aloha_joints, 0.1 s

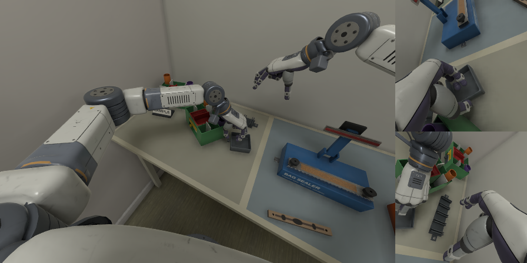R joints 105 42 -91 88 104 -61 -19, 620 -131 253, 14 -7 -99, 45 89 0, 96, tips 15 -10 124, 24 103 125, 6 104 125, -10 40 66, -22 39 60. L joints 80 25 -87 89 98 -54 -28, 531 -37 67, 0 -1 -100, -5 100 -1, 28, tips 15 -25 124, 23 -69 126, 6 -68 125, -10 -40 66, -21 -39 59. Torso joints 627. Base. Head 14 49. Camera 126 19 536, 64 16 -75, 24 -97 0
[1.398, 0.430, -1.524, 1.550, 1.707, -0.950, -0.495, 0.29, 0.015, -0.025, 0.124, 0.023, -0.069, 0.126, 0.006, -0.068, 0.125, -0.010, -0.040, 0.066, -0.021, -0.039, 0.059, 1.828, 0.727, -1.594, 1.538, 1.808, -1.060, -0.340, 1.00, 0.015, -0.010, 0.124, 0.024, 0.103, 0.125, 0.006, 0.104, 0.125, -0.010, 0.040, 0.066, -0.022, 0.039, 0.060, 0.627, 0.000, 0.000, 0.000, 0.240, 0.851]

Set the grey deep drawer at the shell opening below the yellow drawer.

[1.394, 0.429, -1.525, 1.549, 1.704, -0.947, -0.497, 0.28, 0.015, -0.028, 0.124, 0.023, -0.066, 0.126, 0.006, -0.066, 0.125, -0.010, -0.040, 0.066, -0.021, -0.039, 0.059, 1.828, 0.726, -1.594, 1.538, 1.808, -1.060, -0.340, 0.99, 0.015, -0.010, 0.124, 0.024, 0.103, 0.125, 0.007, 0.103, 0.125, -0.010, 0.040, 0.067, -0.021, 0.039, 0.060, 0.627, 0.000, 0.000, 0.000, 0.238, 0.851]
